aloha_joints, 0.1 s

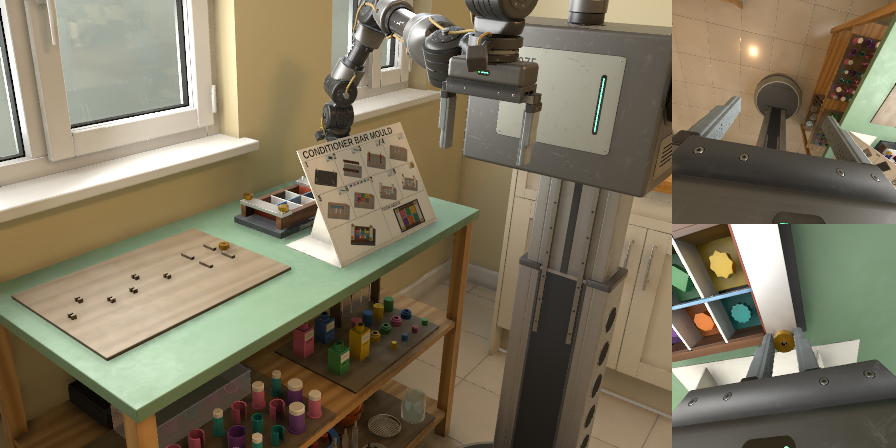R joints 64 125 -138 94 -21 11 -33, -95 -700 81, -1 0 -100, -100 -4 1, 26. L joints 150 -3 -135 104 -29 49 -160, 456 33 452, 0 0 -100, 0 -100 0, 110. Torso joints 872. Base. Camera 1254 439 693, -71 -60 -38, -65 76 2
[2.619, -0.053, -2.348, 1.812, -0.511, 0.847, -2.801, 1.00, 1.122, 2.178, -2.401, 1.633, -0.364, 0.189, -0.574, 0.24, 0.872, 0.000, 0.000, 0.000]

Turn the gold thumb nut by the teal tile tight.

[2.619, -0.051, -2.349, 1.814, -0.510, 0.846, -2.802, 1.00, 1.196, 2.225, -2.364, 1.633, -0.475, 0.168, -0.154, 0.17, 0.872, 0.000, 0.000, 0.000]
